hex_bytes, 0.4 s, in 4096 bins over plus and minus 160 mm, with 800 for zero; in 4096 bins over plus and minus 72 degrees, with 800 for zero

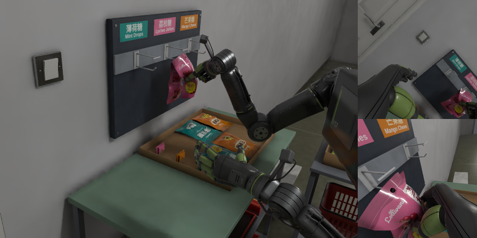R 67 366 1211, -69 65 31, 40 -2 92, 14, tips 15 26 125, 16 67 125, 7 43 72, -10 41 64, -21 39 58. L 137 409 734, -14 -2 99, 99 10 14, 96, tips 15 12 123, 21 -106 124, 4 -106 125, -13 -107 122, -28 -104 102. Base. Camera 699, 3 41 91, 100 -6 0

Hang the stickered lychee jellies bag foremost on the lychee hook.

7FA8A1898800800800E33800800800800800800800800800800800800800800800800800804800800800000800800800800800800800800800800800800800800800800800800
